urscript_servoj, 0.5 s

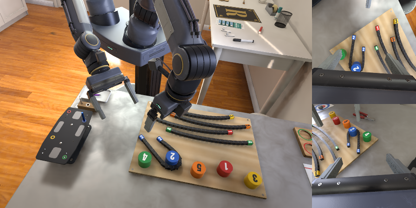R joints -43 82 17 58 30 11 108, 419 445 89, 10 83 -54, 99 -12 0, 110. L joints 26 37 -45 67 22 80 21, 366 585 123, -1 -24 -97, -100 5 0, 110. Torso joints 499. Camera 682 815 568, -54 -45 -71, -70 71 8
servoj([-0.7491, 1.4385, 0.3049, 1.0165, 0.5306, 0.1946, 1.8775]) # right
rq_move(0) # right
servoj([0.4472, 0.6454, -0.7875, 1.1775, 0.3885, 1.3877, 0.3696]) # left
rq_move(1) # left
set_torso([0.499])

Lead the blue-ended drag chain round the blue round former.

servoj([-0.7525, 1.4430, 0.3029, 1.0102, 0.5313, 0.1959, 1.8795]) # right
